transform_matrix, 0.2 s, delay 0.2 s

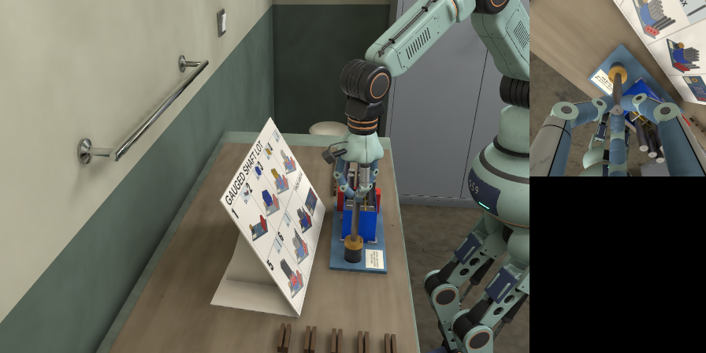R 521 216 199, 0 -1 -100, -8 -100 0, 10, tips 0 -13 146, 11 6 146, -12 7 146. Base. Camera 873 1106 750, -15 -87 -47, -98 18 -3
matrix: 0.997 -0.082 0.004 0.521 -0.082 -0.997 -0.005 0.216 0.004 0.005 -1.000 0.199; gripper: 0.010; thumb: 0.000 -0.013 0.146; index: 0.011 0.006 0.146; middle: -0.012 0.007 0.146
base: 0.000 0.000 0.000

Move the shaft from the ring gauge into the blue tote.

matrix: 0.997 -0.082 0.004 0.521 -0.082 -0.997 -0.005 0.216 0.004 0.004 -1.000 0.236; gripper: 0.009; thumb: 0.000 0.006 0.134; index: -0.014 -0.007 0.128; middle: 0.014 -0.007 0.127
